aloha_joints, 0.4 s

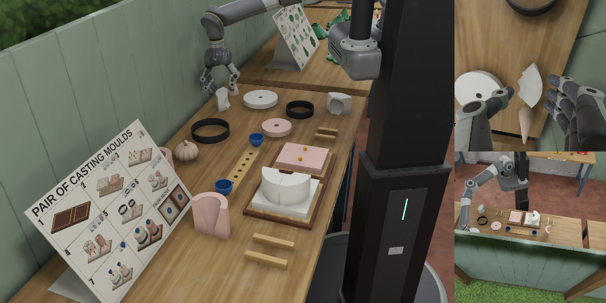R joints -20 96 72 56 -110 88 -23, 540 507 916, -1 -3 -100, 30 95 -3, 62, tips 0 -44 176, 30 41 178, 0 42 178, -30 41 178. Torso joints 979. Base. Camera -1064 523 1619, 84 -1 -54, -5 -100 -7
[-0.340, 1.677, 1.257, 0.970, -1.925, 1.530, -0.405, 0.41, 0.000, -0.044, 0.176, 0.030, 0.041, 0.178, 0.000, 0.042, 0.178, -0.030, 0.041, 0.178, 0.979, 0.000, 0.000, 0.000]

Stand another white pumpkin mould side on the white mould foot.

[-0.354, 1.700, 1.247, 0.941, -1.920, 1.506, -0.405, 0.41, 0.000, -0.043, 0.176, 0.030, 0.041, 0.178, 0.000, 0.041, 0.178, -0.030, 0.041, 0.178, 0.979, 0.000, 0.000, 0.000]
